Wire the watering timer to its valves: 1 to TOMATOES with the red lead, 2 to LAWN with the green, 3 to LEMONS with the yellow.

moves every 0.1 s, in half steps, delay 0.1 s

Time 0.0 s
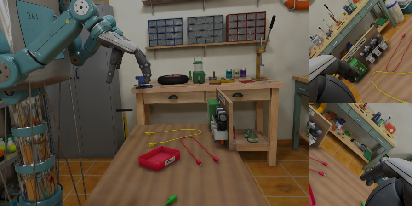C511 R477517432500600500597500477096t515488623i521606624m504606625e392506431 L470513536500600500403500523096t515512623i521394624m504394625e399497586

hold
R500504500e502504492 L500504500
R500512500e503512476 L500512500e500510502
R500522500e506522464 L500522500e500520502
R500534500e508534460 L500534500e502532502
R500544500e508542462 L500544500e502542502
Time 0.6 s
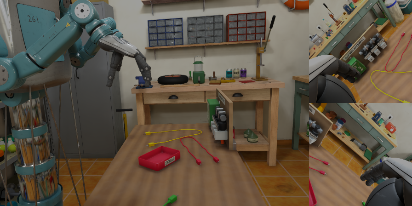C511 R477520432500600500597500477096t515488623i521606624m504606625e392508426 L470515536500600500403500523096t515512623i521394624m504394625e399499587

R500554500e506546462 L502552500e500544502
R502556500e504544464 L502560500500500502500e496544502
R500552500e504542470 L502558500e498542500
R500546500e507540476 L502552500500500502500e502542500
R500544500e507540478 L502548500500500502500e504542500
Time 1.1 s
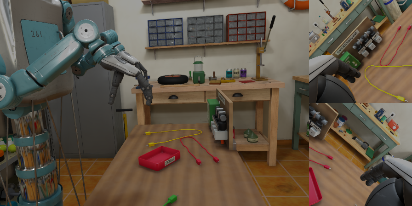C511 R477534432500600500597500477096t515488623i521606624m504606625e393520417 L471530536499600500403499523096t515512623i521394624m504394625e398510587

R500544498e507540478 L500550500500500504500e504542500
R500540500e509540479 L500548500e504542500
R500542500e509540479 L502550500502500502500e504544498
R500544500e509540479 L502552500502500502500e504544498
R500544500500500502500e509540478 L502554500500500504500e504544498
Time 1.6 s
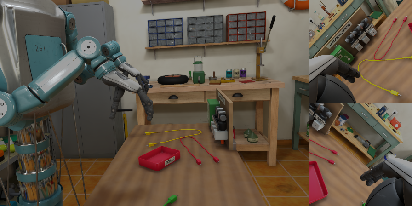C511 R477544432500600500597500477096t515488623i521606624m504606625e395530411 L471542536497600501403497522096t515512623i521394624m504394625e399521587

R500542500e511540477 L500552500500500504500e504542500
R500542500e509540479 L502550500500500504500e504542500
R500540500e507540482 L502550500e506542500
R500540500e507542488 L502550500500500504500e506542500
R500542500e504546494 L500552500502500504500e504542500
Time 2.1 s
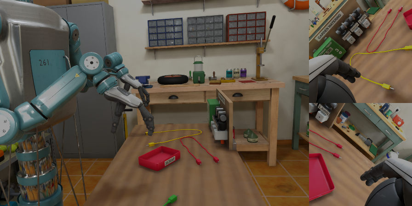C511 R477557432499600500597501477096t515488623i521606624m504606625e397541406 L471557536494600501403493522096t515512623i521394624m504394625e400532587

R500542500e502546498 L500552500502500504500e504542498
R500540500e504546498 L500550498500500504500e504542500
R500534500e508546498 L502542500e508540502
R500522500500500498500e510538497 L502530500500500502500e510534501
Re506520500 L500516500e506520500
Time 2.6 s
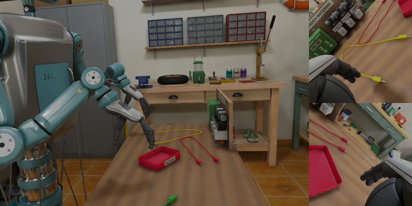C511 R477567432499600500597501477096t515488623i521606624m504606625e399553405 L471569536490600502403490522096t515512623i521394624m504394625e401543587

hold
hold
L500502500
hold
hold
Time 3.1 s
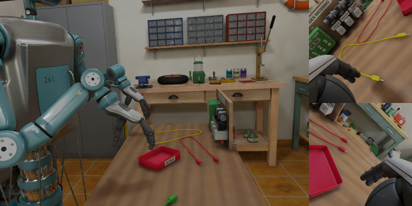C511 R477567432500600500597500477096t515488623i521606624m504606625e399555405 L471570536490599502403490522096t515512623i521394624m504394625e402546587

hold
Ri499500500m500490500
Ri497500500m500466493
Ri495500500m501445471
Ri495500500m502450457
Rm502472461
hold
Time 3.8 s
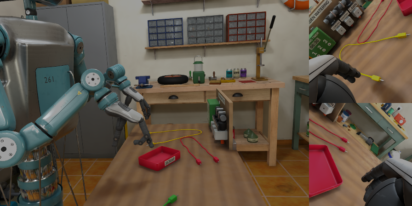C511 R477567432500600500597500477079t515488623i517605624m505560609e399555405 L471571536490599502403490522096t515512623i521394624m504394625e402546587

Rm500497491
Rm500500494
Rm500500496
B502502507
B505505519
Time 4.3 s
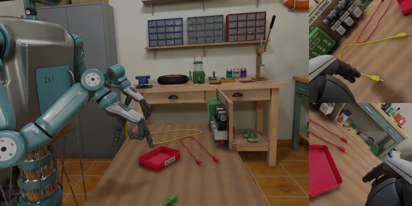C511 R477567432500600500597500477072t515488623i515605624m506543575e399555405 L471571536490599502403490522096t515512623i521394624m504394625e402546587

B509510534
B512514547
B515517558
B517520565
B518521570
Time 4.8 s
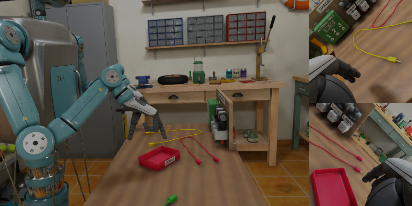C511 R488567449500600500599500489072t515488623i515605624m506543574e417555414 L470571551490599501401490511096t515512623i521394624m504394625e394546594

B518522573
B518521572
B517520566
B515517558
B512514549
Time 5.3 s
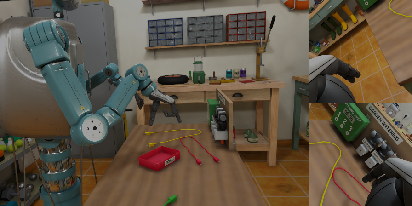C511 R506567495500600500598500518072t515488623i515605624m506543574e446555438 L459571588490599498402490482096t515512623i521394624m504394625e376546606

B509510537
B506506522
B503503508
hold
hold
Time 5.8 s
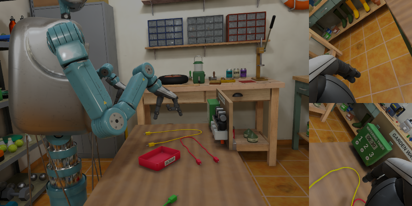C511 R510567515500600500595500530072t515488623i515605624m506543574e456555452 L452571602490599497405490470096t515512623i521394624m504394625e367546610

hold
hold
hold
hold
R509502483496500498500t500502501i500494502
R520502465492502498500t500507502i500487502
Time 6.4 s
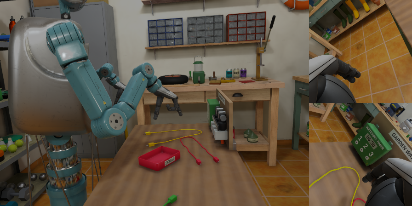C511 R510567514500600500596500530072t515488623i515605624m506543574e456555451 L452571601490599497405490471096t515512623i521394624m504394625e367546610

R531504442488504497500t500512501i500484501
R538504430484504495500t500512501i500488500
R546504417482504495500t500510500i500491500
R549504411480504495500i500489500
R551504407480504493500t500504499i500489500
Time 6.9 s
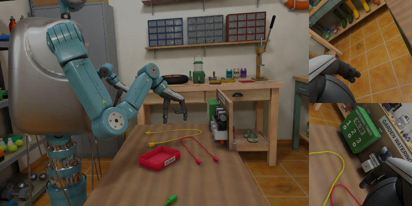C511 R518568499503599488596500527048t515502626i515587626m506543574e459553442 L452571601490599497405490471096t515512623i521394624m504394625e367546610

R551504409480506493500t500508499i500489499
R551506409478506493500t500510500i500488500
R551508409476506493500t500510500i500489500
R551510409476506493500t500511500i500496500e514472453
R551514411474506493500t500510500i500496500
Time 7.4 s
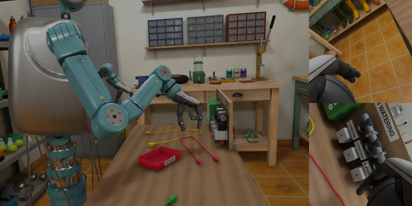C511 R530569476507596471597500523031t515511625i515571625m506543574e461548430 L452571601490599497405490471096t515512623i521394624m504394625e367546610

R549520413470506494500t500511500
R546526421468506494500t500502499i500495499
R533530442470506494500t501515496i502482495m500500498
R522532465474506493500t500504500i499500500m500501500
R511528483480504495500t501509498i501494498m500500499
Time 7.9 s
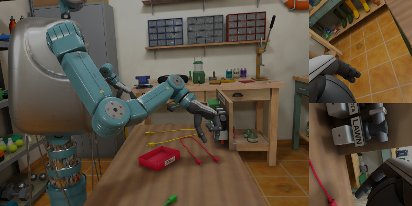C511 R543574452509583445599500517012t515525624i516561624m506543574e464543423 L452571601490599497405490471096t515512623i521394624m504394625e367546610

R504518494488502499500t501517495i502488495m500500497
R500510500494502500500t499498501i499506501m500500501
hold
Rt499489503m500500502
hold
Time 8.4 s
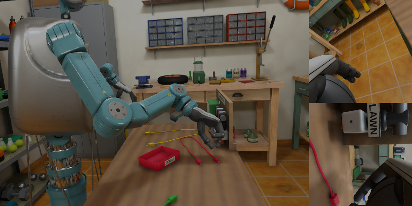C511 R544579449509576436599500514004t515533623i516560624m506544574e464544425 L452571601490599497405490471096t515512623i521394624m504394625e367546610

hold
R500514500
R502532500500500498500
R500544498
R500544500
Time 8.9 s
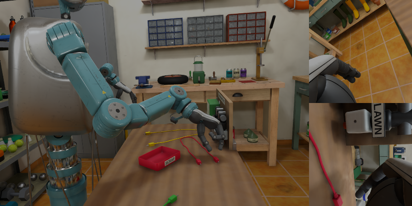C511 R544580449509577436599500514011t515528624i515565625m506544574e464545426 L452571601490599497405490471096t515512623i521394624m504394625e367546610

R500534500
R500522500
R500510500
hold
hold
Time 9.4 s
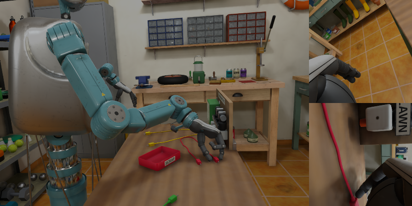C511 R544589449509576436599500514011t515528624i515565625m506544574e462546427 L452571601490599497405490471096t515512623i521394624m504394625e367546610

Rt500505500i500496500
R500502500
hold
Rt501504500i501496500
Rt501504500i501495500
hold
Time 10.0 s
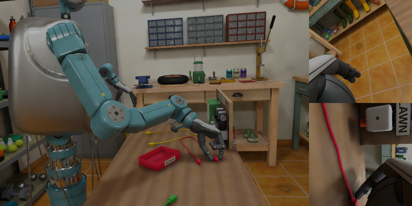C511 R544589449510576436599499514006t514532624i515563625m506544574e462546427 L452571601490599497405490471096t515512623i521394624m504394625e367546610

Rt500504500i500494500
Rt500499500i501493499
Rt500505499i501493498
Rt501511496i502487495m500500497
Rt502518493i503484493
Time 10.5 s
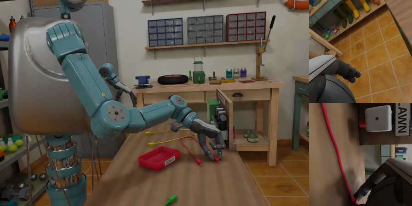C511 R544589449510576436599499514002t515534625i516559626m506544574e462546427 L452571601490599497405490471096t515512623i521394624m504394625e367546610

Rt502517494m500500497
R500498500t502517494i503483493m500500497
R500492500t502516495m500500497
R500478500t501513496i502485495m500500497
R500460498t501508497i502491497m500500497
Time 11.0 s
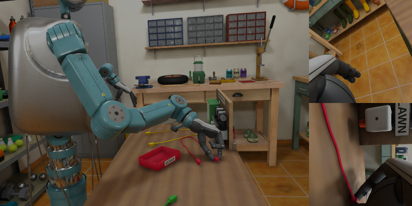C511 R544588449510576436599500514000t515537624i516558625m506544569e462546427 L452571601490599497405490471096t515512623i521394624m504394625e367546610

R500450500t501507498i501492498m500500497
R500448500m500500497
R500454500m500500497
R500466500
R500480500
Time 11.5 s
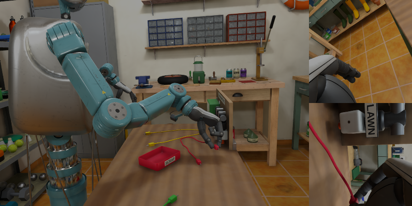C511 R544577449510577436599499514001t515536624i516558626m506544565e464544425 L452571601490599497405490471096t515512623i521394624m504394625e367546610

Rm500501498
hold
hold
R498488508500494500500e503492490
R495474516500486500500
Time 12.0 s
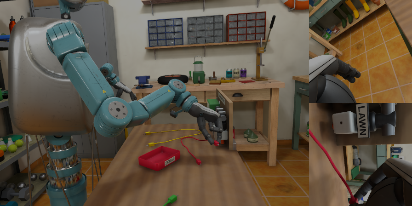C511 R544574449509576436599500514001t515536624i516558626m507545563e465544425 L452571601490599497405490471096t515512623i521394624m504394625e367546610

R490464529500476500500
R484458539500468500500
R479458549500462500500
R473462556500460502500
R471470562500460502500
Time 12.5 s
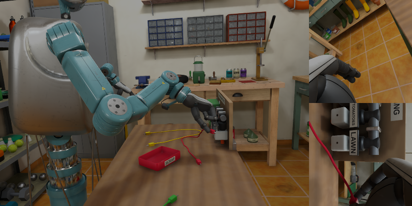C511 R542566456522576439594499533001t515536624i516558626m507545563e465541420 L452571601490599497405490471096t515512623i521394624m504394625e367546610

R471476566502460500500
R471484566502460500500
R471492566500460500500
R471502566500460500500
R473508566500460502500
